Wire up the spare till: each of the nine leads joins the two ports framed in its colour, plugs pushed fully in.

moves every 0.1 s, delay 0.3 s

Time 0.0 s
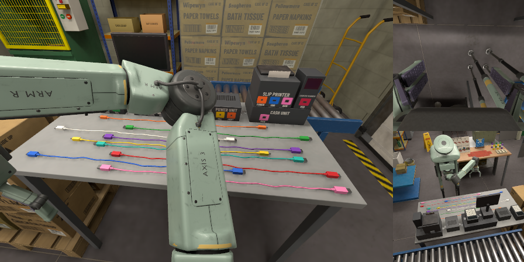C538 R420578287500600500600500491120e496543328 E505538

hold
B503503500
B509509500
B518518499
B527526498
B534532498
B537535499
B539537499
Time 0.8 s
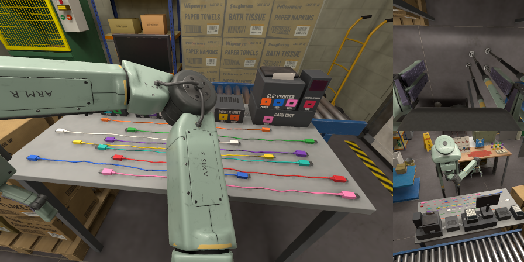C538 R420578287500600500600500491120e497543326 E505538

B537535498
B533531498
B526525499
B518517499
B509509499
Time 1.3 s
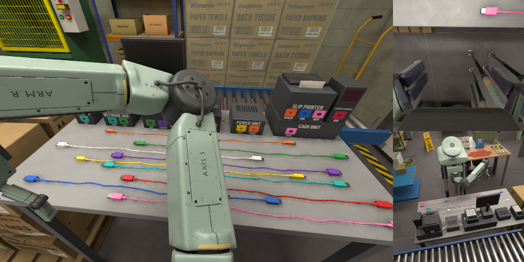C538 R420578287500600500600500491120e498543326 E505538

hold
hold
hold
hold
hold
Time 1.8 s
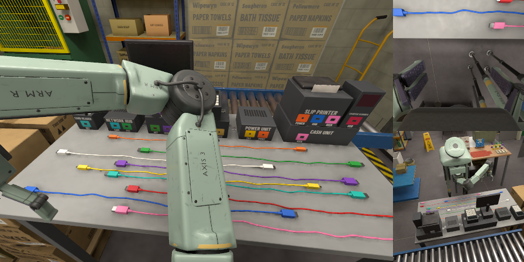C538 R420578287500600500600500491120e496543328 E505538

hold
R500499500
R500494500e500494500
R500486500e500486500
R500479500e500479500
R500476500e500477500
R500476500e500477500
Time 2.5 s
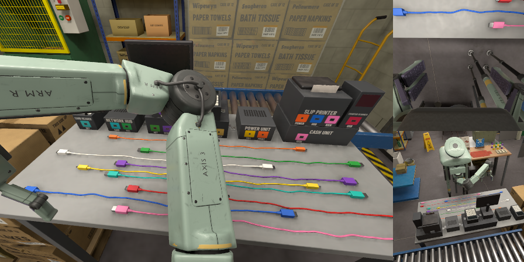C538 R420578287500600500600500491120e496543328 E505538

R500480500e500479500
R500488500e500486501
hold
hold
hold
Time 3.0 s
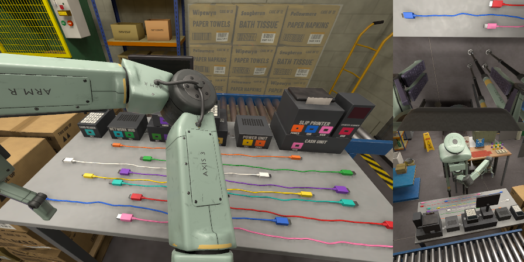C538 R420578287500600500600500491120e496543328 E505538

hold
hold
E496504
E486516
E477527
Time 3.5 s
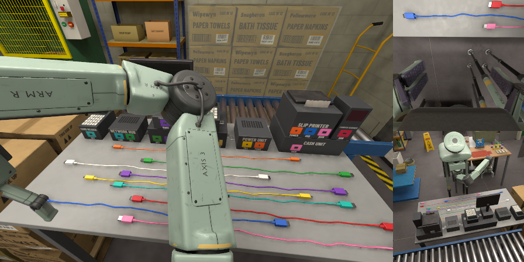C538 R420578287500600500600500491120e496543328 E505538

E478527
hold
hold
hold
hold
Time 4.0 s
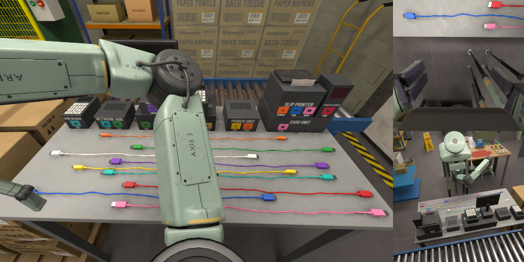C544 R415576281500600500600500499120e488541328 E501544

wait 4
R500501499499501500500
R500502497497502501500
R500504494496502501500e505501501
R500504492494504501500e507500501
R500505490492505502500e509503503
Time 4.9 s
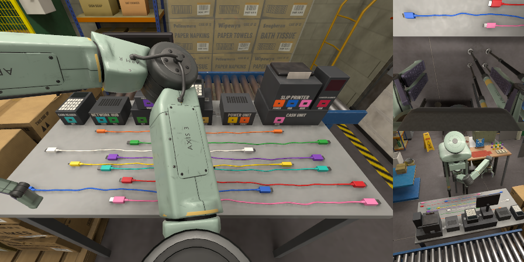C545 R415576280500600499600500499120e487541328 E500545

R500506488490506502500e511505504
R500506486488508502500e513505504
R500505484486510502500e515506504
R499503482484511502500e516507505
R499502481483512502500e518508505
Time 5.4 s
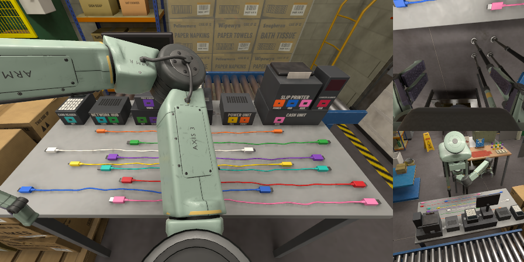C545 R415579274496599485599502490120e491542329 E500545

R499499480481514502500e521508504
R498495478478517501500e523509504
R497491478475520500500e525510503
R496486478473522498500e526509502
R495479481470525496500e529510501
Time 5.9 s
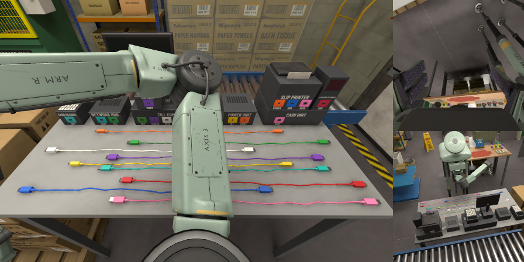C545 R414580265487591460595500470120e500545331 E500545

R495471484465529492500e533509499
R495464489461532487500e535509497
R494459495458533481500e536506495
R495457501456531477500e533503492
R496458507456528475500e530500490
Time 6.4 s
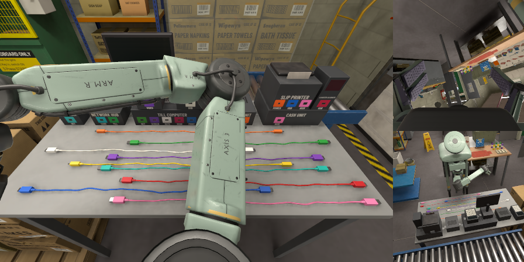C545 R412569254464558427567462437120e515550332 E500545

R496459512454526473500
R496461516454523472500
R496463520452520470500
R496467524451518471500
R496470529448518471500
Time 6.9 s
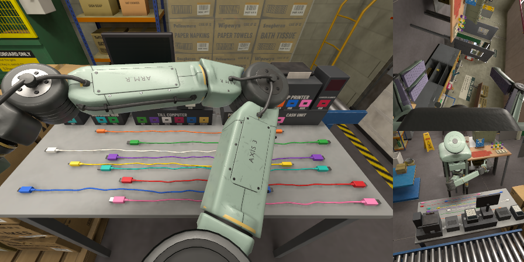C545 R409546257437517424503403476120e532550327 E500545

R496476532447517472500
R497481535445516473500
R499486538444515474500
R501492541441515475500
R503499542440516478500
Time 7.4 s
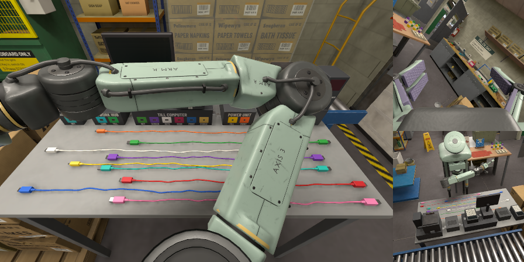C545 R407531272416494446461438568120e546546319 E500545

R505506542440516480500
R508513544438517481500
R512521546439520483500e519497479
R518531546443524484500e518503482
R525540546451527483500e517502482
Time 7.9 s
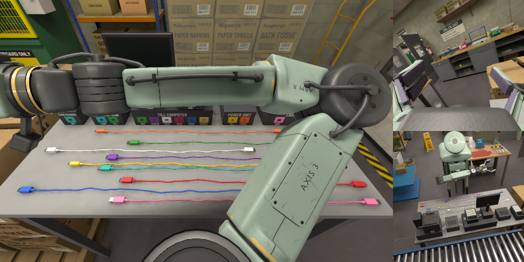C545 R408530294402494483482552584120e557541307 E500545

R530544540465526481500e514502484
R532543530481522480500e510503489
R534540524491517478500e507504493
R535535519497512477500e505504496
R537533515500509476500e504504498
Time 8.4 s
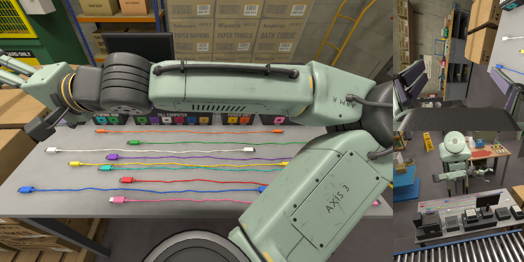C545 R421549318407528523531595509120e567541297 E500545

R538530512502506476500e503505500
R539526508502504476500e503505500
R540523505501502477500e503505500
R540520502500501478500e502504500
R539518500500500478500e502504501
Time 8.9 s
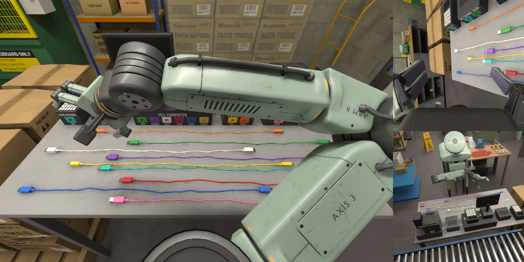C545 R439567326430561537564577496120e570545294 E500545

R538515498499499479500e501504501
R536512496498498481500e501503500
R535510495498497482500e500502500
R533507494498497483500e500502501
R530505494497497485500e500502501
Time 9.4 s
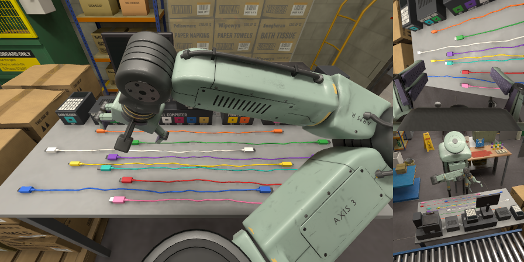C545 R463578326462585536590543494120e572549294 E500545

R527504495497497486500e500502501
R524503495497497488500e499501501
R520501495498497490500e499501501
R517500496498498491500e499499501
R514501497498498492500e499499501
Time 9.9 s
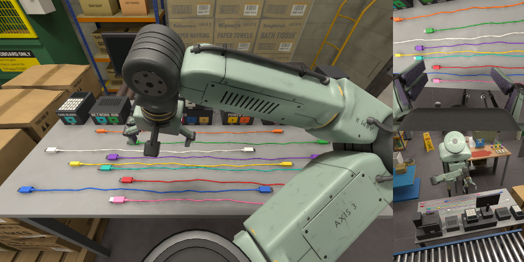C545 R480582322486594530599515497120e574551293 E500545

R512500497498498494500e500501501
R508500498499499496500e500501501
R505500499e499500500
hold
R501500500500500499500
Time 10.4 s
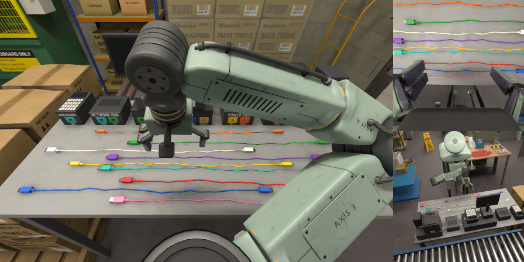C545 R488582320498596526600502500120e574553294 E500545

R500500500
hold
R500500500500500500460
R506501503500503500460e504497491
R513503507500506500460e509492479
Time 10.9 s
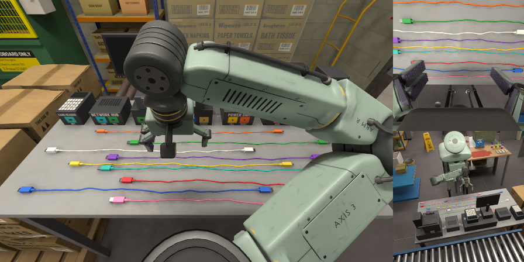C545 R489582320500596526600500501120e574552294 E500545

R525506513500511500460e513495472
R535508518500517501460e515492462
R544510523500522501460e515493459
R550511526500524500460e512500467
R554512529500525500460e510506475
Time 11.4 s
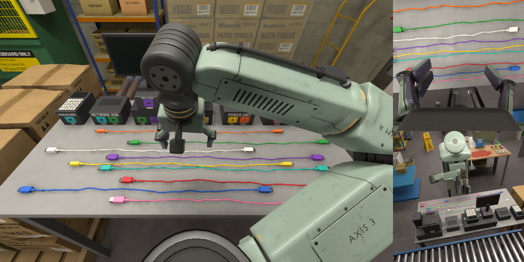C545 R495584323503597526600499491103e577550286 E500545

R554512529500526499467e508504481
R553511528501526499500e505503487
R553511528501526499500e503503492
R555513528501526499500e502503495
R554513528501526499500e501502500
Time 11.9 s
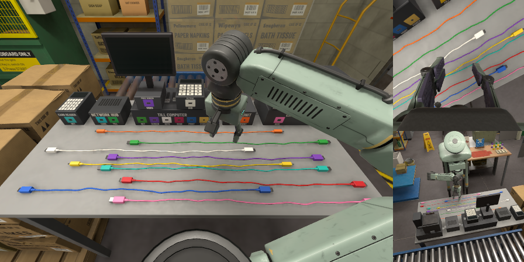C545 R525591339514597521583500444052e584550270 E500545

R553512528501526500500e499501505
R552512528501525500500
R553512529500525499500
R553512529500526499500
R548511526501524499500e495503519
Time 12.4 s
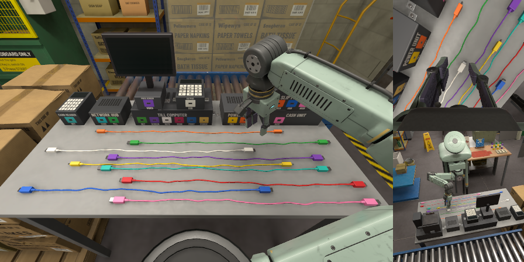C545 R554598354522597512547500412042e585552268 E500545

R540509522501520499500
R528505516501514499500
R518504512501509499500
R509502507501505499500
hold
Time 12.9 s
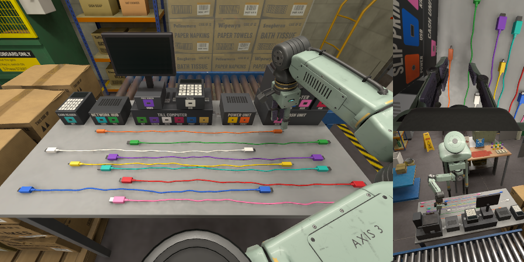C545 R578603366525597502509499400042e583555278 E500545

hold
R497509503501499500481
R495518505502499500500
R494523506502499500500e502509501
R495522505502500500500
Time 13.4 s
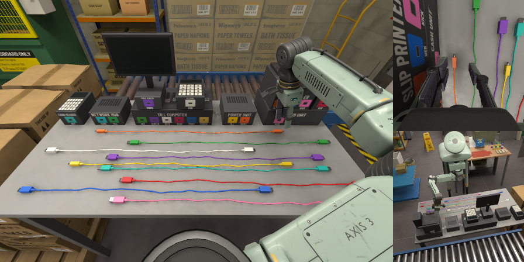C545 R583604369526597500500500400042e582556281 E500545

R496519504502500500500
R499516502
R500513501
R500511500500500500477
R499507500
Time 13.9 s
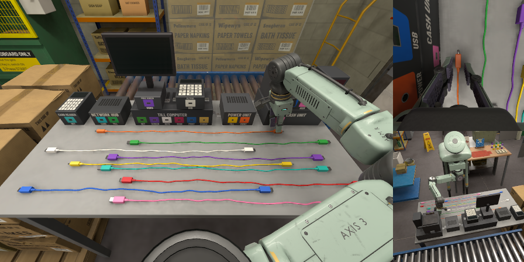C545 R581615372526597503501503400023e583561282 E500545

hold
R500500500
hold
hold
R500498500
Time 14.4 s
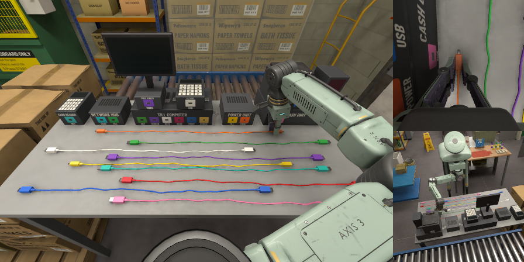C545 R580620372526597504501503400013e583564282 E500545

R500490499500499500500
R499481498500497500500e499488496
R495478491500492500500
R490479484500485500500
R486483478499479500500
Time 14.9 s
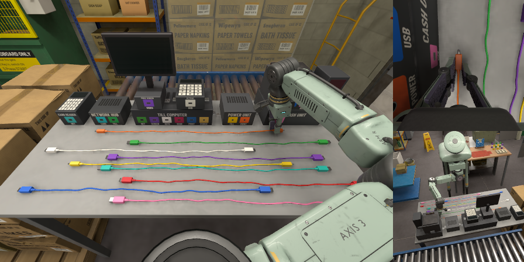C545 R580617372526597504502504400012e583563281 E500545

R484486475499476500500
R483489475499475500500e506495471
R482490476499473500500
R483491481498474500500
R483494486498474500500
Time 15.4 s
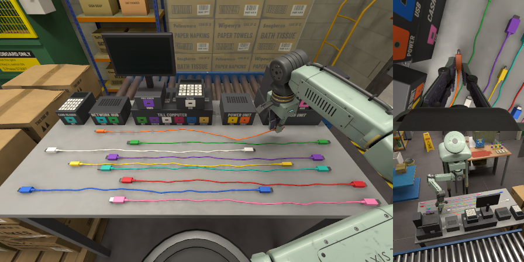C545 R574607361524596513536503407012e586559270 E500545

R482496491499473500500
R482498495499474500500e502505493
R483500500499474500500e501504498
R483502504500474500500
R482503506500473500500
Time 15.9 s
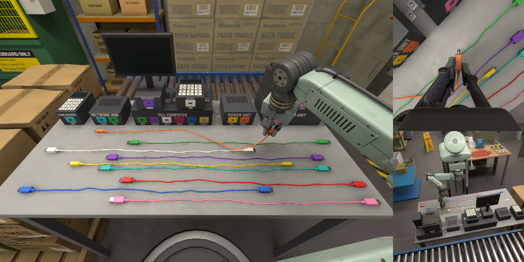C545 R564603353516596521577501436012e589560259 E500545

R482504507500473500500
R483507512500475500500
R485511517500478500500e499509516
R490515521500485499500
R495517523500492499500
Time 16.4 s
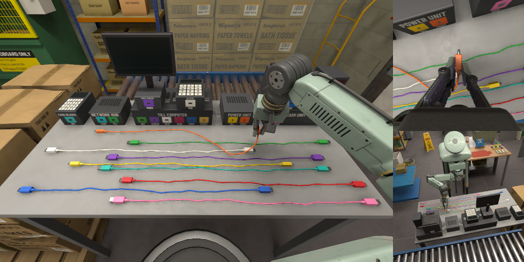C545 R555605356505597526598501480012e590565260 E500545

R498515521500496500500
R500511515
R500505508
hold
hold
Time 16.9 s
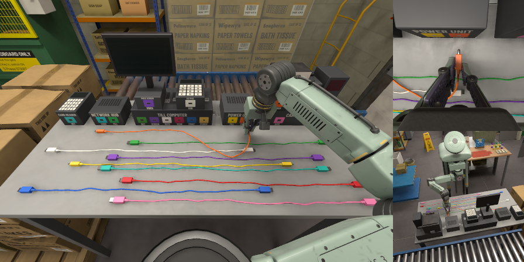C545 R551613367500597525600500500012e588570270 E500545

hold
hold
R500500502
R500500505
R500500507
R500500508
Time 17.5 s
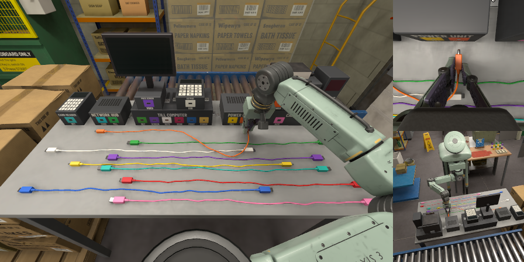C545 R551613368500597526600500500012e588571271 E500545

R500500507
R500500507
R500500507e498497505
R500500508501500500500e498497505
R500500510502500500500
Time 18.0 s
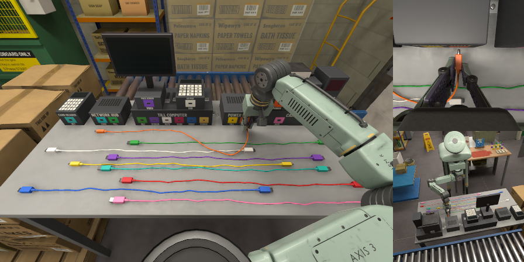C545 R551613372500597526600500500012e587571275 E500545

R501501513503500500500
R501501513
R501501512504501500500
R500501511504501500500
R500501508
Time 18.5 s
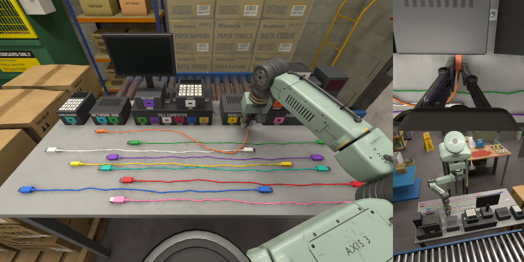C545 R551614376499597526600500501012e586571278 E500545

R500500503502500500500
R500500499501500500500
R500500498
hold
hold
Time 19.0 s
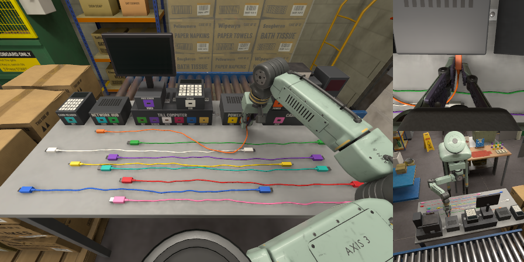C545 R551613375500597526600500501012e586571278 E500545

R500500499499500500510
hold
hold
hold
R500495497
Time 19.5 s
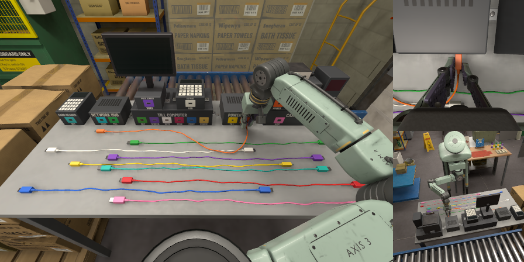C545 R551614375500597526600500501017e586571277 E500545

R500487493
R501482485e503489486
R501482475500501500500e505489478
R507484469500505500520e506493473
R518489469500511500500e506493468
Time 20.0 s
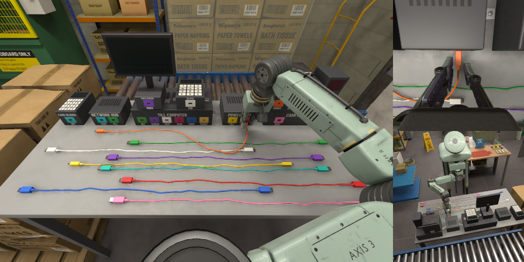C545 R551610373500596526600500501022e587570276 E500545

R529494468500518500500
R539496465499523500500
R543497464499525501500
R545499462500527500500e500495458
R544501462499527500500e498494461
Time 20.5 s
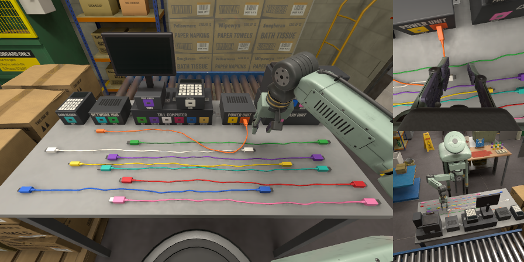C545 R560603356506596526598500480041e590565260 E500545

R545501462499528500500e497497463
R545501462500527500500e495497465
R544501463500527500500
R544501462499527500500
R543501463499526500500
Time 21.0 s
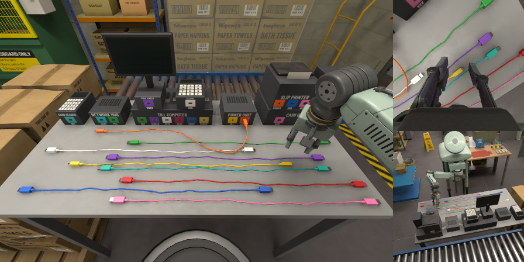C545 R585603335517596520576501435042e590564238 E500545

R544501462499527500500e493496476
R544501462500527500500e493496480
R541501464500526499500e494497484
R537501468499523499500e495497488
R528500477499517500500e497497493
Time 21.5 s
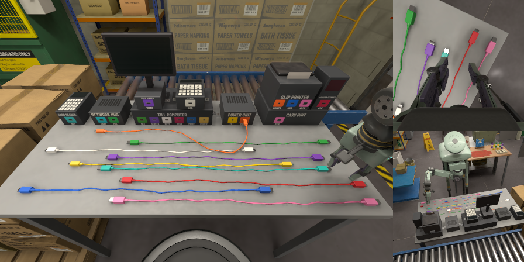C545 R609604315524597509534500406042e586563222 E500545

R518500484500511500500
R510500491500506499500
R504500497
hold
R500500501500500500500
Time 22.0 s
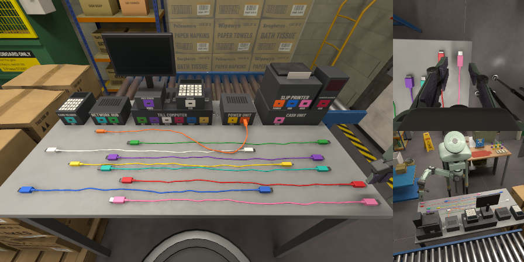C545 R625604301525597501501500400042e584563216 E500545

hold
R498505500500500500485
R496513500
R496520500500501500500
R496523500
R496521500e500508497
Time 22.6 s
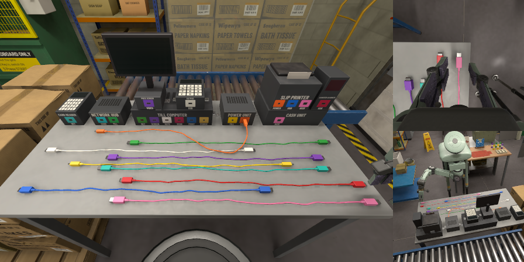C545 R625605301526597500500500400041e584563216 E500545

R498517500e500506498
R499514499e500504499
R500513500
R500509500500500500473
hold
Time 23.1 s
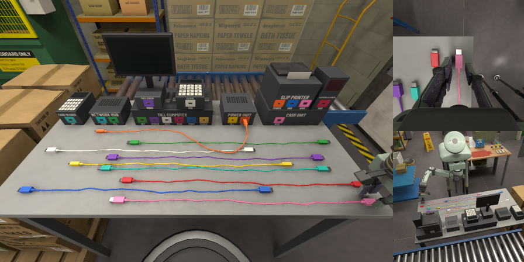C545 R623615301526597500499500400027e584568214 E500545

hold
hold
hold
hold
hold
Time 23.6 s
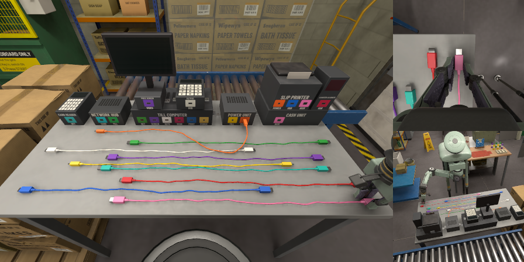C545 R623619301526597500499500400017e584569214 E500545

hold
R500495500
R500485501500499500500
R498478507500495500500
R495477516500488500500
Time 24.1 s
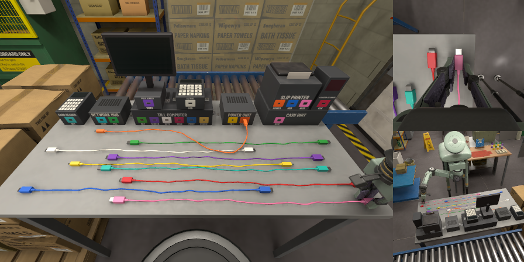C545 R623619301526597500499500400016e584569214 E500545

R492479524500481500500
R490481530500475500500e504492515
R490483533500473500500e505493519
R490482535500473500500e505494520
R489483535500473500500
